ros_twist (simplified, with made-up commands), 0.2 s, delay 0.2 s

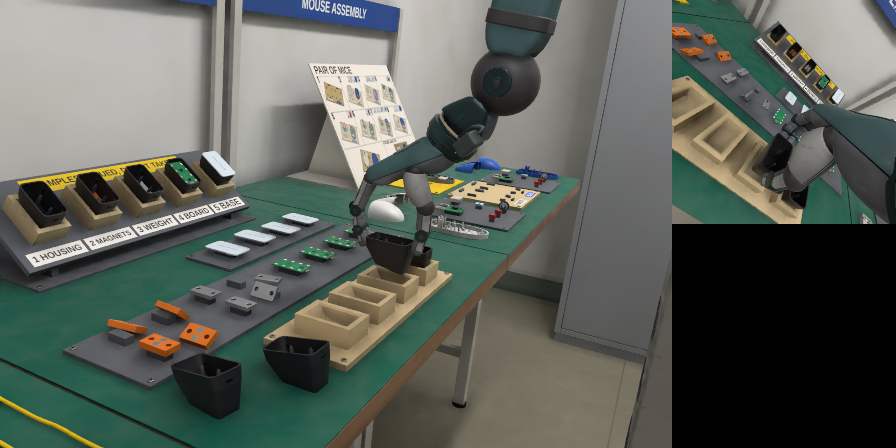R 72 -453 78, 0 0 -100, 0 -100 0, 53, tips 14 9 124, 24 77 125, 6 77 125. Base. Camera 781 -170 310, -86 -44 -28, -47 88 8

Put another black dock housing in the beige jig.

twist: {linear: {x: 0.001, y: -0.001, z: -0.038}, angular: {x: 0.00, y: 0.00, z: 0.00}}
gripper: {position: 0.038}
thumb: {thumb_x: 0.000, thumb_y: 0.000, thumb_z: 0.000}
index: {index_x: 0.000, index_y: 0.000, index_z: 0.000}
middle: {middle_x: 0.000, middle_y: 0.000, middle_z: 0.000}
cmd_vel: {linear: {x: 0.000, y: 0.000}, angular: {z: 0.00}}
